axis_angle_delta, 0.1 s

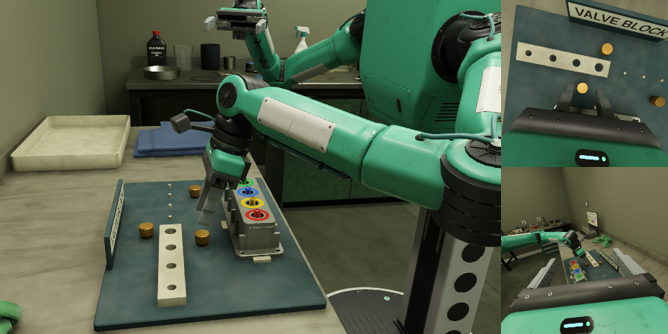R 496 -91 362, 32 94 -13, 95 -32 1, 110. L 585 269 77, 32 1 -95, 4 -100 0, 42. Camera 624 942 424, -16 -92 -36, -99 16 3

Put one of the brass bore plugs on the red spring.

right position: 0.0 0.0 0.0; rotation: 0.43 -0.89 0.16 0.1
left position: 0.3 0.5 -0.9; rotation: 0.29 -0.49 0.82 0.3
